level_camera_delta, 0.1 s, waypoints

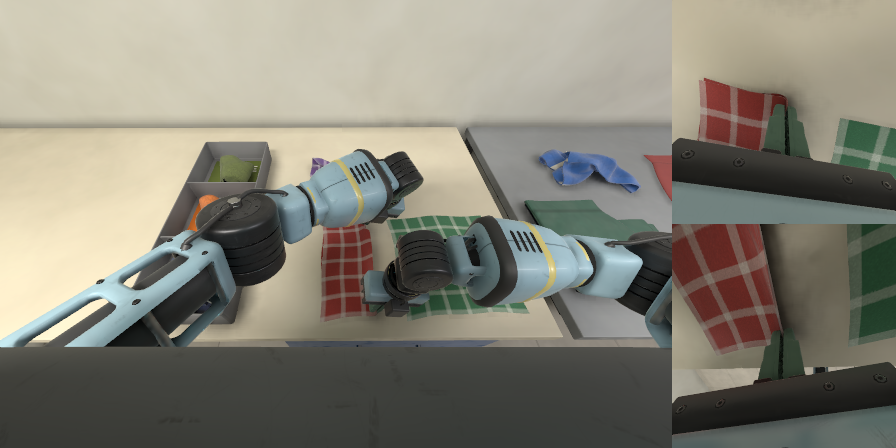R 86 529 168, -21 98 -1, 98 21 1, 2. L 79 530 401, -21 95 21, 98 21 2, 2. Base. Head 0 54. Camera 1350, 0 81 59, 100 0 0

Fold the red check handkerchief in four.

R505499500500500495524 L505499501500500494524 B500500500 E500496
